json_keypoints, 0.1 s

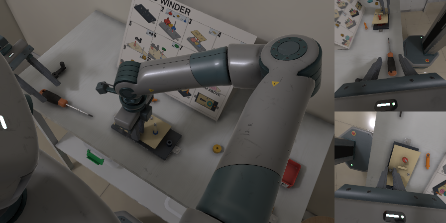R 396 86 51, 0 0 -100, 99 13 0, 17. L 357 414 60, 10 -69 -72, -99 -15 0, 62. Base. Camera 79 -203 850, 46 27 -85, 55 -84 3
{"right": {"points": [396.0, 85.9, 171.2, 377.8, 83.4, 51.2, 414.8, 88.2, 51.2]}, "left": {"points": [345.4, 496.3, 145.8, 316.8, 407.5, 59.9, 398.0, 419.6, 59.7]}, "base": [0.0, 0.0, 0.000]}

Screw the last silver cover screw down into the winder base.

{"right": {"points": [396.9, 85.9, 171.2, 378.5, 83.3, 51.2, 415.5, 88.2, 51.3]}, "left": {"points": [345.3, 496.2, 146.0, 316.8, 407.3, 60.0, 398.0, 419.4, 59.8]}}
